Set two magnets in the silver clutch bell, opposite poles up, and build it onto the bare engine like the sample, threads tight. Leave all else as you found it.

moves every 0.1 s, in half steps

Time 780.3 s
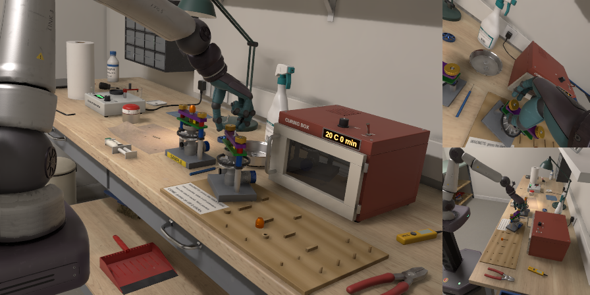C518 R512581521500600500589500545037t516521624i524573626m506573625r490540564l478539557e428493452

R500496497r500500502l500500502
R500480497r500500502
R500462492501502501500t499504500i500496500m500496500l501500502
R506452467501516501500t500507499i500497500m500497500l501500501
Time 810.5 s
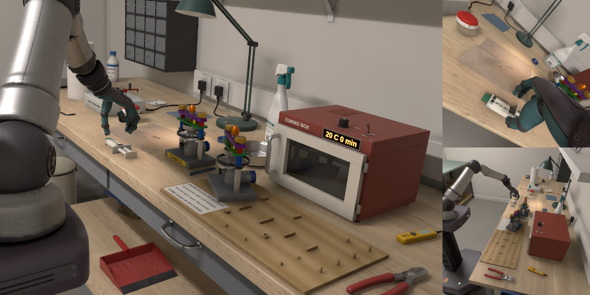C518 R433606580500600500580500559051t515514625i523580626m506580626r490540566l479539559e422516481

hold
hold
hold
R497516497
R494532497
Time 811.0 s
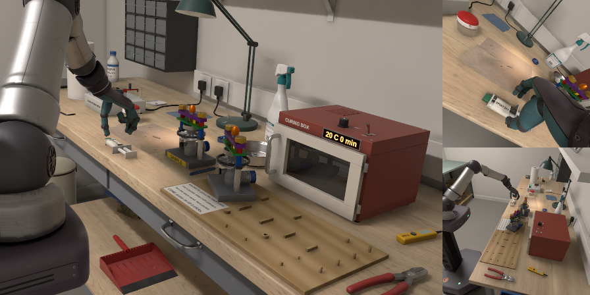C518 R433607580500600500580500560051t515514625i523580626m506580626r490540566l479539559e422516481

R493544496
R494546497
R497540497
R500536497
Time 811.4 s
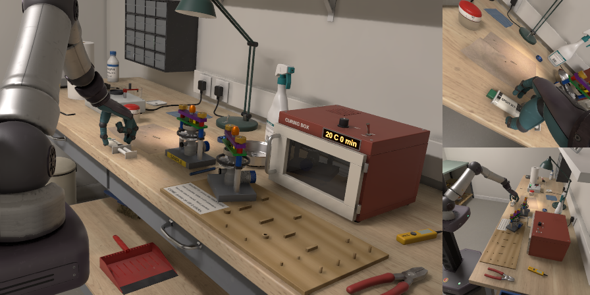C518 R432615580500600500580500560051t515514625i523580626m506580626r490540566l479539559e421519483

R500524497
hold
hold
Rt500506500i500494500m500495500
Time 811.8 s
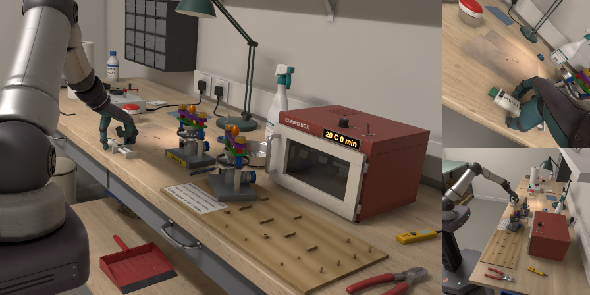C518 R432617580500600500580500560051t515514625i523580626m506580626r490540566l479539559e420520484

hold
Rt500505500i500494500m500495500
Rt500504500i500493500m500495500
Rt500504500i500493500m500495500
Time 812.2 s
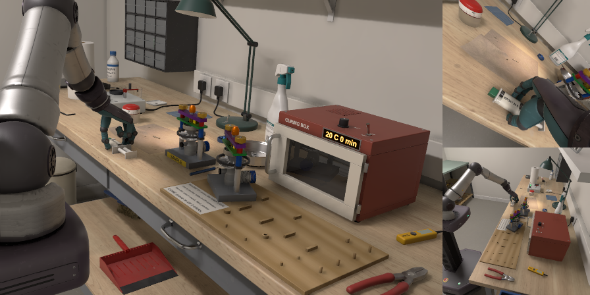C518 R432617580500600500580500560038t515520625i523572626m506574626r490540566l479539559e420520484

Rt500504500i500493500m500494500
Rt500505500i500493500m500494500
Rt500500499i500498499m500494500
Rt500502500i500496499m500499500
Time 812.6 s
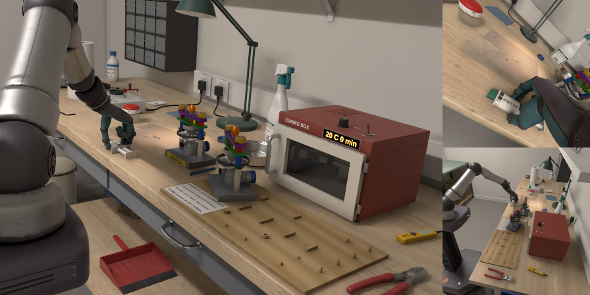C518 R432617580500600500580500560031t515520625i524566626m506567626r490540566l479539559e420520484

Rt501508499i500494499m500499499r500500499
Rt501513498i499493499m500497499r500500497l500500498
Rt501515497i499492498m500495498
Rr500500497l501500497
